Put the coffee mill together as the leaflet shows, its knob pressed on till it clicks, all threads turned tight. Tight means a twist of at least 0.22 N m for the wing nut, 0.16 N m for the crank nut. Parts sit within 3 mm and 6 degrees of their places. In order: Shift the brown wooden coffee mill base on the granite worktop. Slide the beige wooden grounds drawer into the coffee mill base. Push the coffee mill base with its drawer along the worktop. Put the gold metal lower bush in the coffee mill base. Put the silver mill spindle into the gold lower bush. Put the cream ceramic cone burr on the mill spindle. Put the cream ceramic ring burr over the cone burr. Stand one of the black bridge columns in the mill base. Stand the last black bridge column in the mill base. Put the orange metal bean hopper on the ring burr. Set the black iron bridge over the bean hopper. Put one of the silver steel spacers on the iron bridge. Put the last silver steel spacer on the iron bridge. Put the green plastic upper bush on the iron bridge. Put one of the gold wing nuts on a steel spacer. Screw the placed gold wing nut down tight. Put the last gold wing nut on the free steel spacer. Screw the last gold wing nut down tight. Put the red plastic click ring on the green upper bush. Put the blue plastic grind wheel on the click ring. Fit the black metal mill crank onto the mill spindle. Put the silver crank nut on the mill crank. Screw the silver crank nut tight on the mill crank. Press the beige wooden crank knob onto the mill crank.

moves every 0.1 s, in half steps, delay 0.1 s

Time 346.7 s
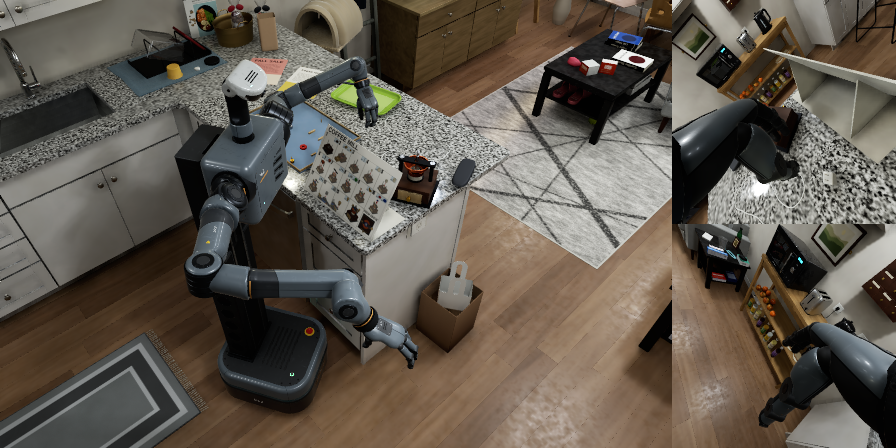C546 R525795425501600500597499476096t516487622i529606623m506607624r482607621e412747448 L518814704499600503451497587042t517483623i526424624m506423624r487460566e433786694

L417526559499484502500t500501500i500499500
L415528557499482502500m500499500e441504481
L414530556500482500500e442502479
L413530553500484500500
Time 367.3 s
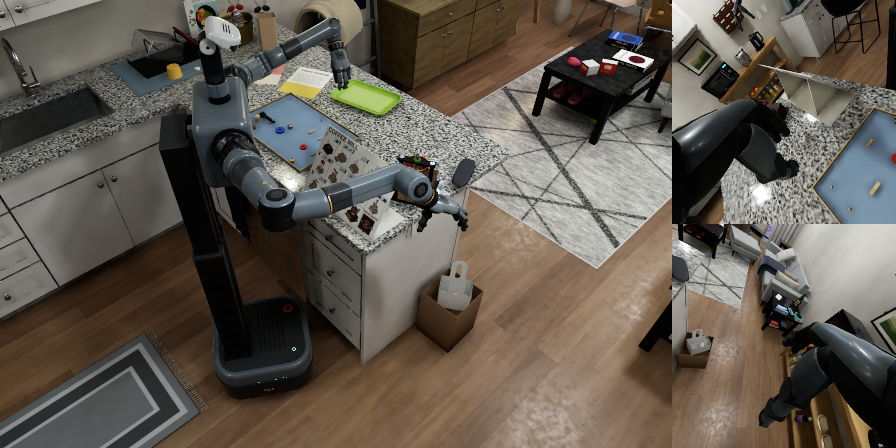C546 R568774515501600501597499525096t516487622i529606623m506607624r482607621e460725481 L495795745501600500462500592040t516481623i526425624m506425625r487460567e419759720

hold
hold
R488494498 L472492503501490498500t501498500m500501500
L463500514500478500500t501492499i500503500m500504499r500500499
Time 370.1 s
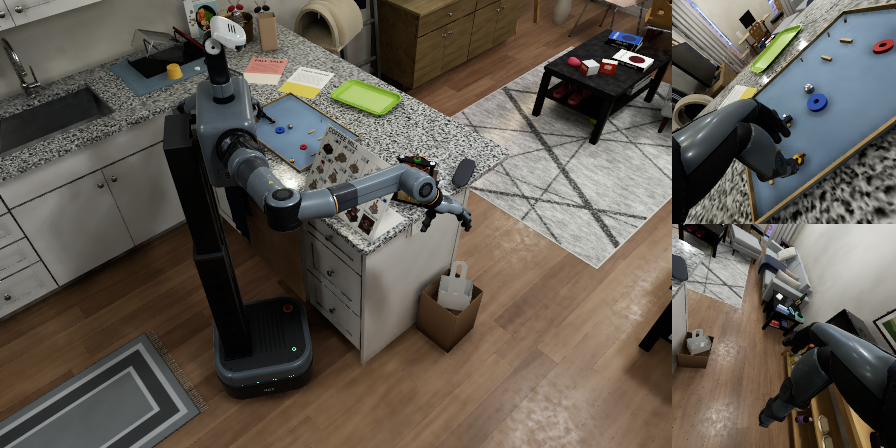C546 R570775515501600501597499526096t516487622i529606623m506607624r482607621e460726481 L389858777501600500420501440036t517479624i526427625m506427624r487460567e351783682

L495512503500496500500
hold
L500500500
hold
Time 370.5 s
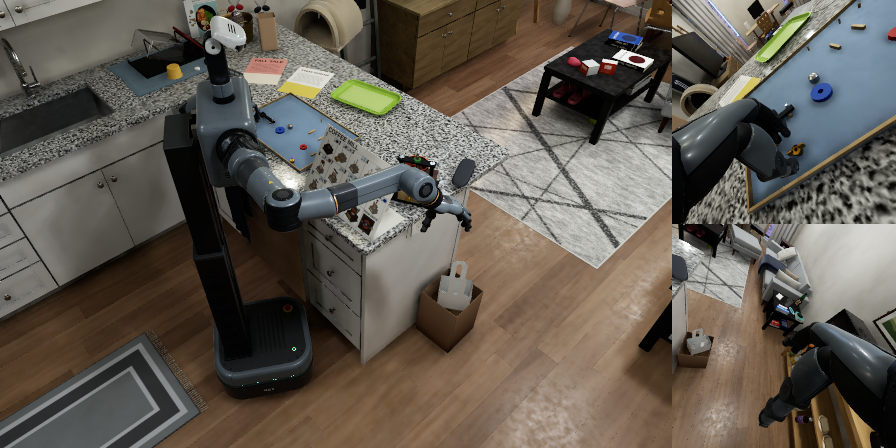C546 R570775515501600501597499526096t516487622i529606623m506607624r482607621e460726481 L387861778501600500423501436036t517479624i526427625m506427624r487460567e352784682

L501502498
L500508500
L502516501
L502528501
L502534501
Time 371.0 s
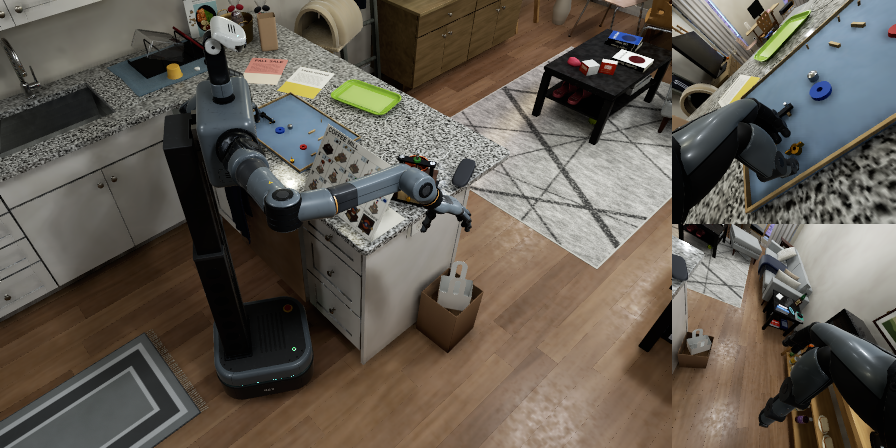C546 R570775515501600501597499526096t516487622i529606623m506607624r482607621e460726481 L387863777501600500423501436036t517479624i526427625m506427624r487460567e353785682

L500524500
L500512500
hold
hold
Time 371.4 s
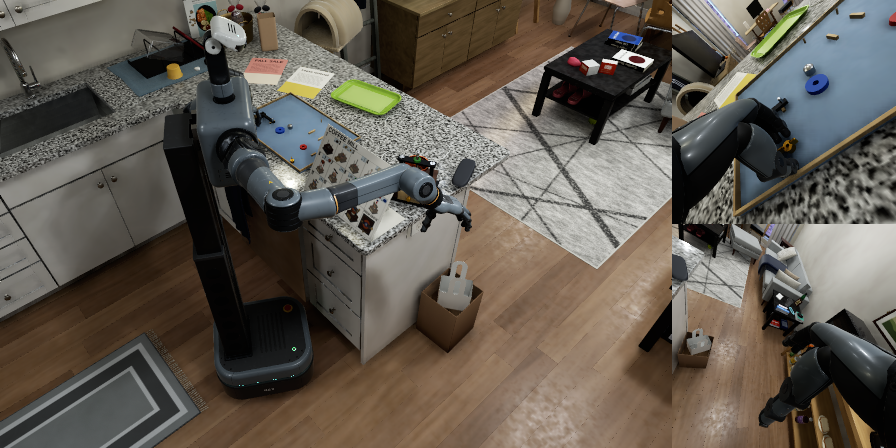C546 R570775515501600501597499526096t516487622i529606623m506607624r482607621e460726481 L387868778501600500423501436035t517479624i526427625m506427624r487460567e356786683

Lt500497500i500503500m500502500
Lt500494500i500505500m500504500
Lm500504500
Lt500495500i500505500m500504500
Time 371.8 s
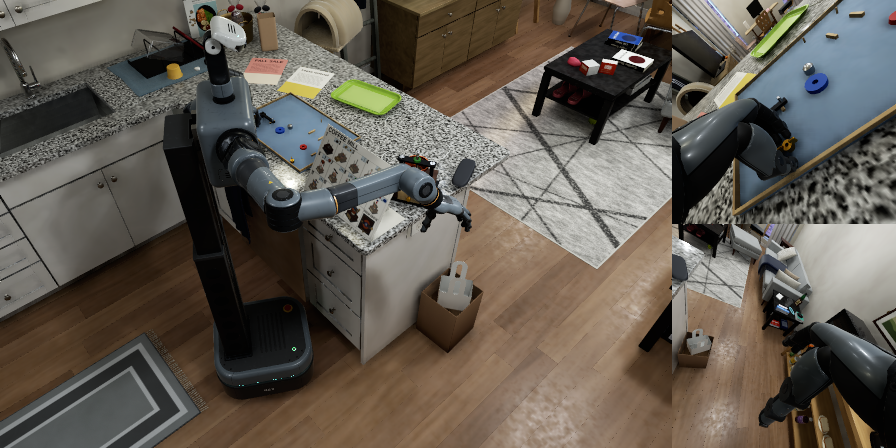C546 R570775515501600501597499526096t516487622i529606623m506607624r482607621e460726481 L387868778501600500423501436028t517475624i526431625m506430624r487460567e356786683

Lt500496500i500505500m500504500
Lt500496500i500505500m500504500
Lt500496500i500505500m500504500
Lt500496500i499505500m500504500
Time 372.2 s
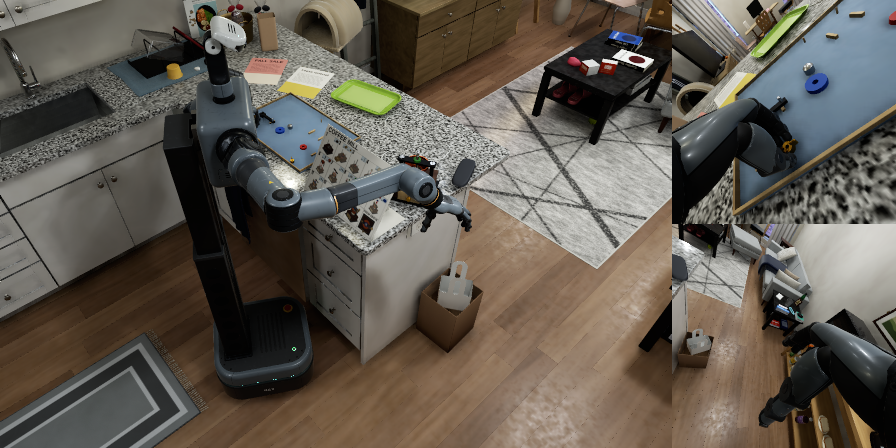C546 R570775515501600501597499526096t516487622i529606623m506607624r482607621e460726481 L387868778501600500423501436018t517470624i525436625m506435624r487460567e356786683

Lt500496500i499506500m500504500
Lt499500500i500501500m500504501
Lm500504500
Lm500505500
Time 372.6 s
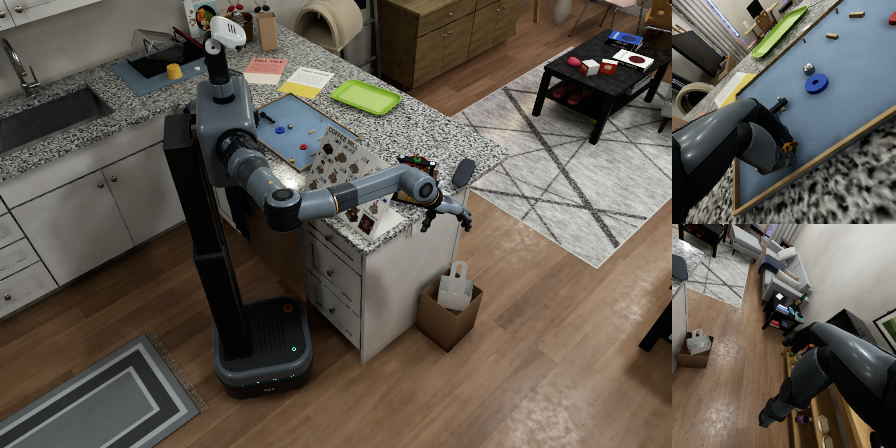C546 R570775515501600501597499526096t516487622i529606623m506607624r482607621e460726481 L387868778501600500423501436013t517469624i525439625m506439625r487460567e356786683

Lm500506500
Lm500505500
Lt501498499i500502499m500501499
Lt501494499i500504499m500501499r500500499
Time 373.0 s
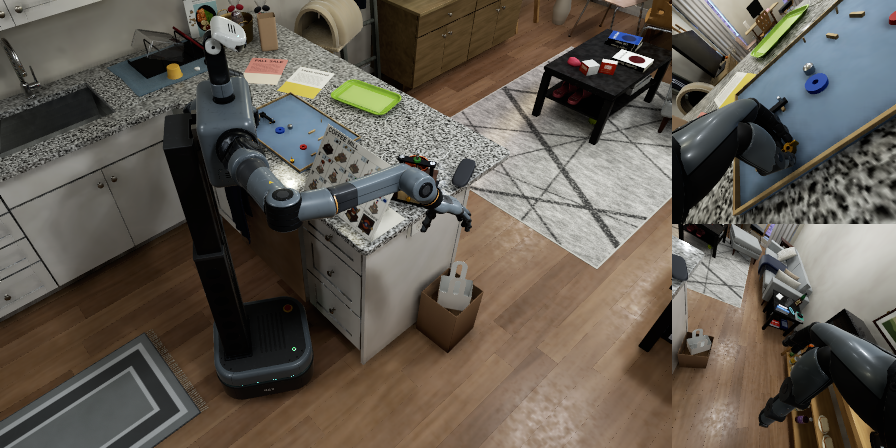C546 R570775515501600501597499526096t516487622i529606623m506607624r482607621e460726481 L387868778501600500423501436011t516469624i525439625m506445625r487460567e356786683

Lt501492498m500501499r500500497
hold
Lt500494499i500504499m500502499r500500497
Lt500494498i500506498r500500497
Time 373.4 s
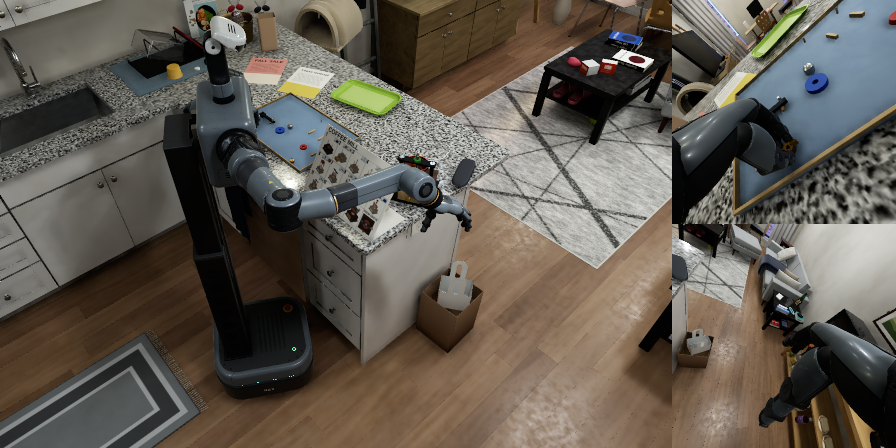C546 R570775515501600501597499526096t516487622i529606623m506607624r482607621e460726481 L387868778501600500423501436009t517467623i525439625m506445624r487460564e356786683

Lt501493498m500503498r500500497
L500496500t501492498r500500497
L500478500t501491498r500500497
L500458500
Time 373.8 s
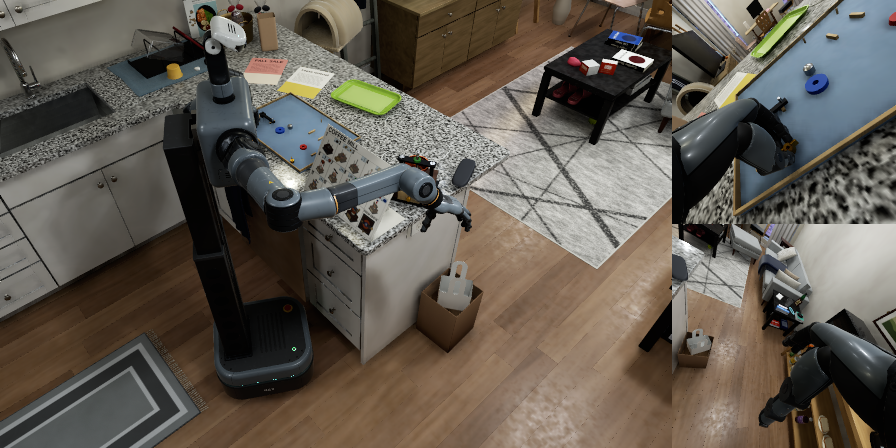C546 R570775515501600501597499526096t516487622i529606623m506607624r482607621e460726481 L387868778501600500423501436008t516467623i525440625m506445624r487459561e356786683

L500436500r500499497
L498426499
L498452499t502491497i499507498m500503499
L500484500t502489497m500504499r500499499
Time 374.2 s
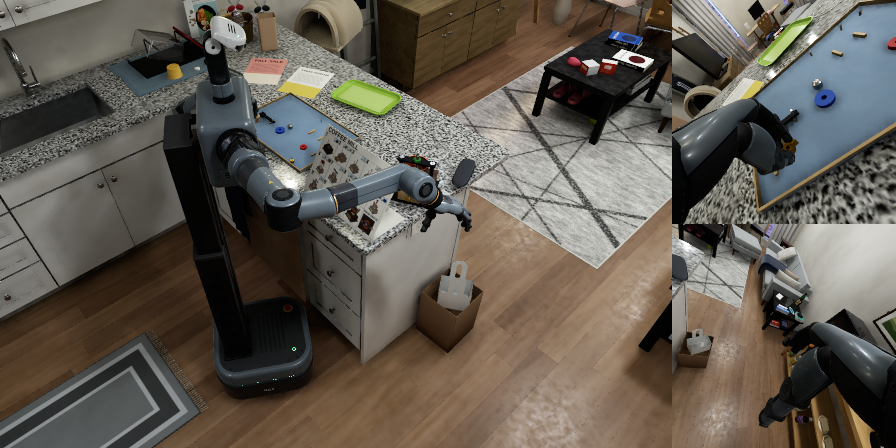C546 R570775515501600501597499526096t516487622i529606623m506607624r482607621e460726481 L387854778500600501423501436008t516467624i525439625m506445624r487459557e350782681

hold
Li499508498m500504498r500499499
hold
hold
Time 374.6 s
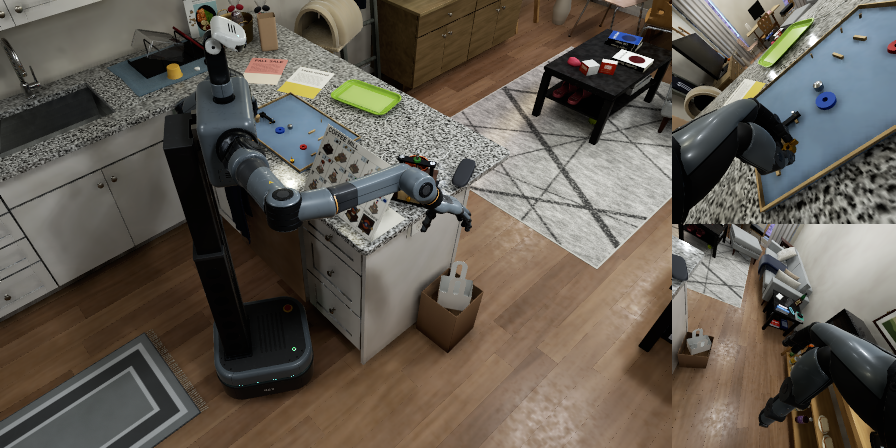C546 R570775515501600501597499526096t516487622i529606623m506607624r482607621e460726481 L387854778501600500423501436007t516467623i525439625m506446624r486457556e349781681

B496500500
B484500500
B469500499
L488500498501500498500 B457500496
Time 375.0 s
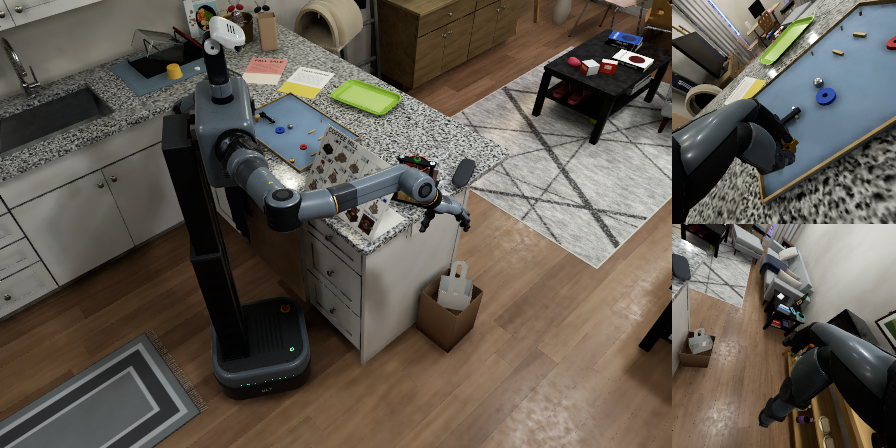C546 R568776516500600501596500527096t516487622i529606623m506607624r482607621e458726481 L382854777500600500424500435007t516467624i525440625m506446624r486457556e346781680

B454501494
B459501495
L501498498 B471501497
B488501498
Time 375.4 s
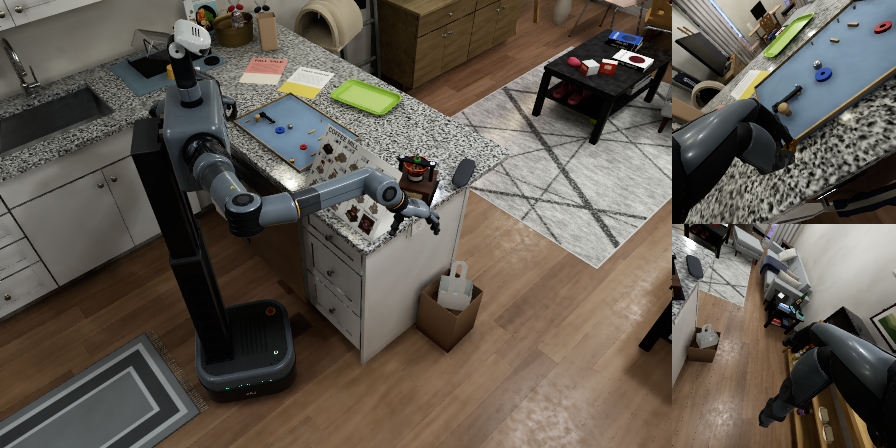C546 R544773510502600501597498526096t516487622i529606623m506607624r482607621e439726477 L362853773502600501423502436007t516467624i525440625m506446624r486457556e328782676

B499501493
B501501484
B501501471
R488494493 L493498497 B500501457
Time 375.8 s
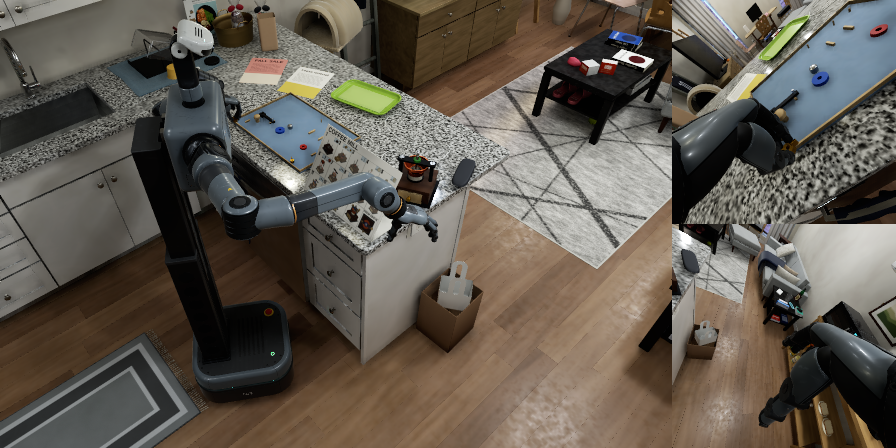C546 R545776505500600500598500522096t516487622i529606623m506607624r482607621e433726474 L371854773500600500421501439007t516467624i525440625m506446624r486457556e327782676

R480490489 L491496495 B499501446
B499501438
R501502498 B500501432
B501501427
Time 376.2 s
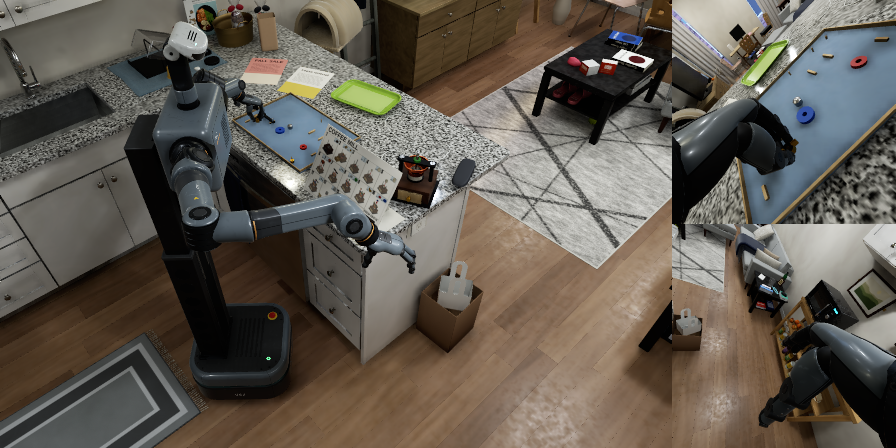C546 R524774475501600500600499505096t516487622i529606623m506607624r482607621e414725466 L400853770501600501412501453007t516467624i525440625m506446624r486457556e341782682

L507502501 B501501425
L501500498500502500500 B500501426
B500501429
B500501434
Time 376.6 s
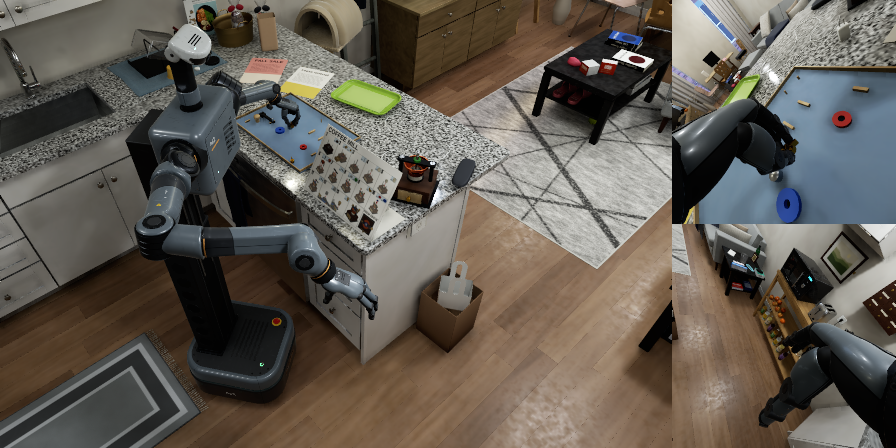C546 R496775443500600500598500482096t516487622i529606623m506607624r482607621e385725459 L442854758501600500403501475007t516467624i525440625m506446624r486457556e363782686

B500501442
L500502503 B500501451
Lt501489497i499508497m500502499 B500501463
R505500504 B500501475
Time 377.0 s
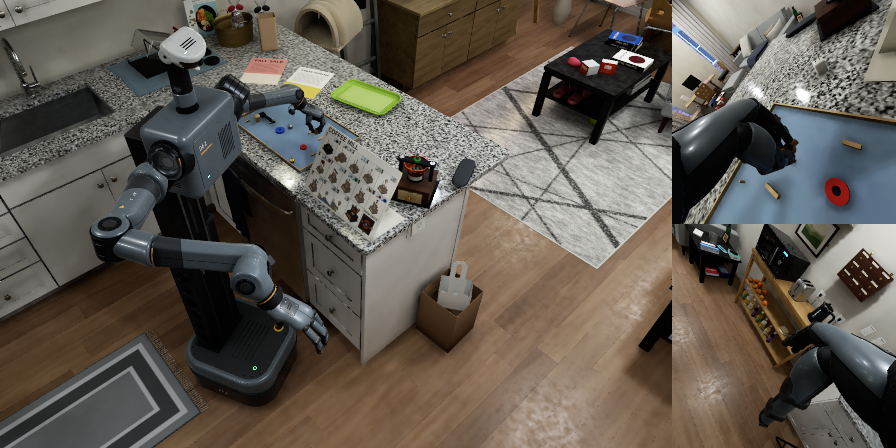C546 R468775424501600500594499466096t516487622i529606623m506607624r482607621e361725459 L469853744501600500400501492007t516467624i525440625m506446624r486457556e381782686

L497500503 B500501488
R502498501 L495498503500498500500 B504501499
B515501507
B529501511
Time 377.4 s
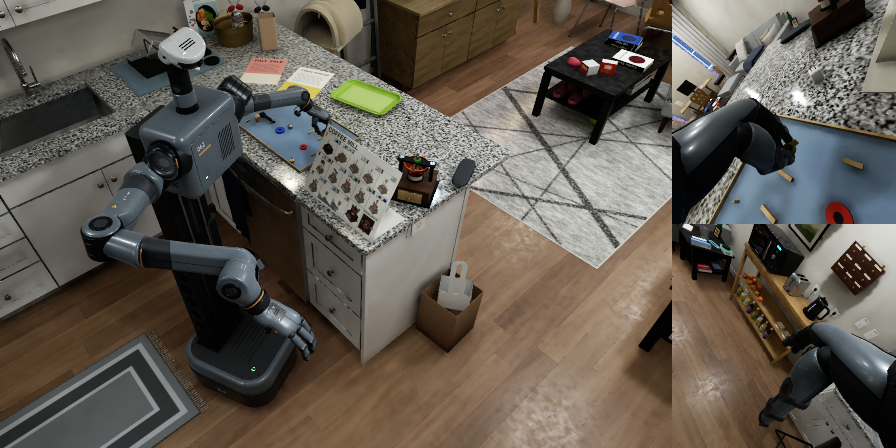C546 R465774421501600500593499463096t516487622i529606623m506607624r482607621e355725459 L473853741501600500400501494007t516467624i525440625m506446624r486457556e385782685

B541501511
B550501512
B557501516
B560501519
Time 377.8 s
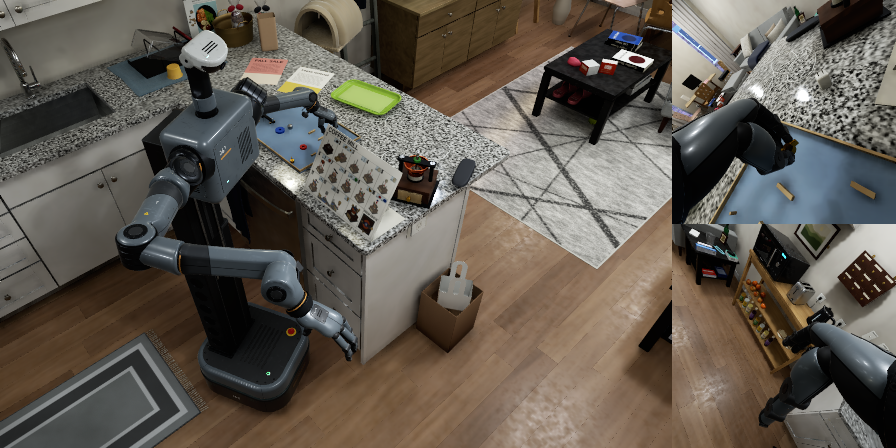C546 R492774419501600500595499469096t516487622i529606623m506607624r482607621e378726452 L483853739501600500401501488007t516467624i525440625m506446624r486457556e395782679

B559501519
B553501518
B545500515
B535500511
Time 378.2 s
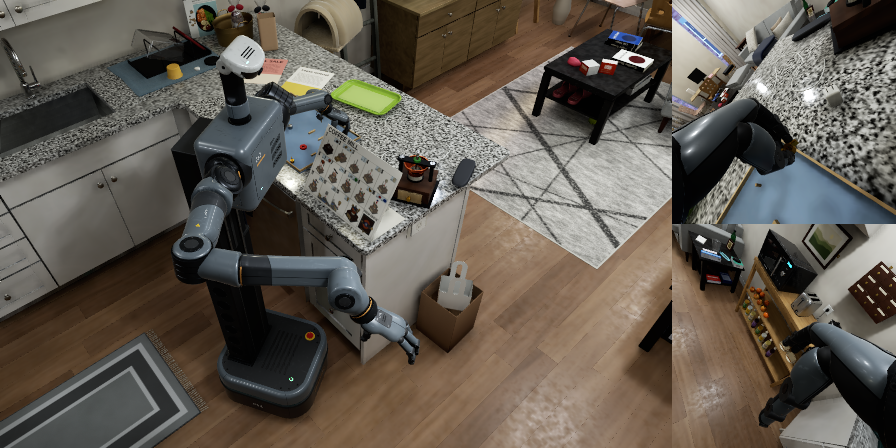C546 R527775417500600500597500475096t516487622i529606623m506607624r482607621e410726442 L496853735501600500402501482007t516467624i525440625m506446624r486457556e413782670

B522500506
R489496501
hold
hold
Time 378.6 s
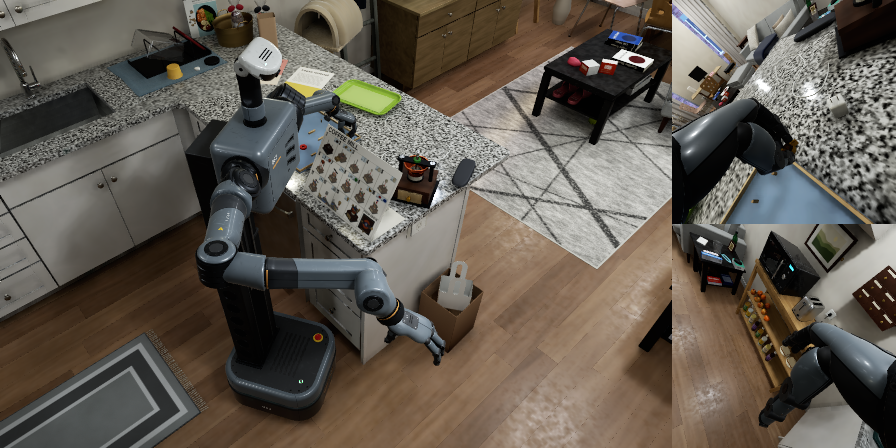C546 R537775416500600500597500476096t516487622i529606623m506607624r482607621e423726439 L502854734500600500402500481007t516467624i525440625m506446624r486457556e421782667

hold
hold
hold
hold
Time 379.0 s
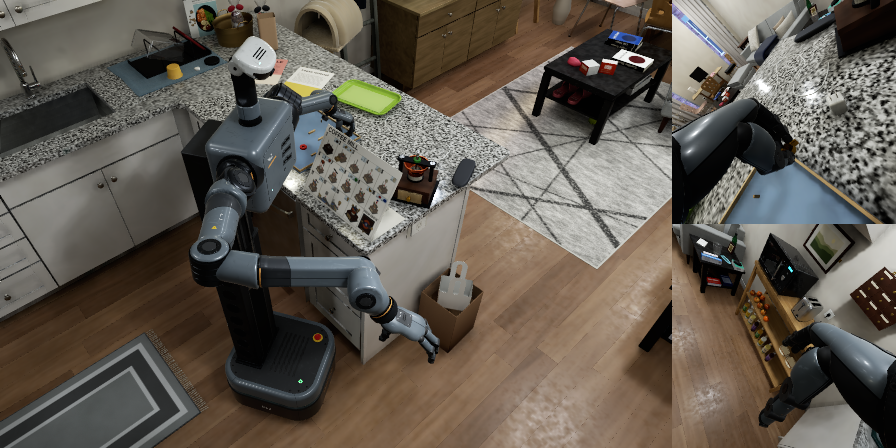C546 R535774417501600500597499476096t516487622i529606623m506607624r482607621e423726439 L500853735501600500402501481007t516467624i525440625m506446624r486457556e421782667

hold
hold
hold
L500484500
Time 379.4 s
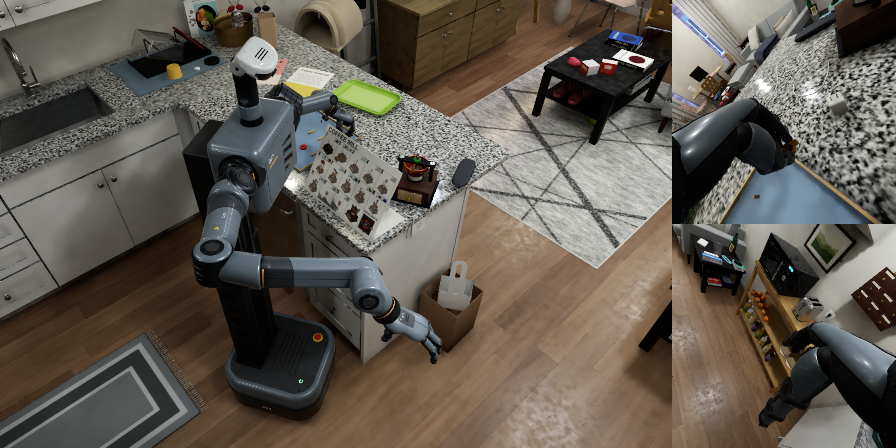C546 R536774417501600500597499476096t516487622i529606623m506607624r482607621e423726439 L500853735501600500402501480007t516467624i525440625m506446624r486457556e421782667

L507468498
L526458493500506500500
L547452486500514500500
L570454477500522500500
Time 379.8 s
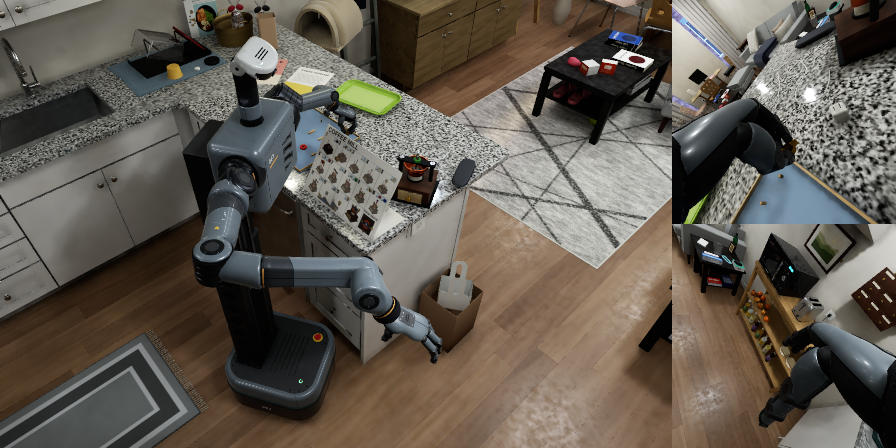C546 R536775417501600500597499476096t516487622i529606623m506607624r482607621e423726439 L504846733501600500401501484007t516467624i525440625m506446624r486457556e419780668

L586460470500526500500
L594464463500528500500
L595468459499528502500
L595470453500526500500
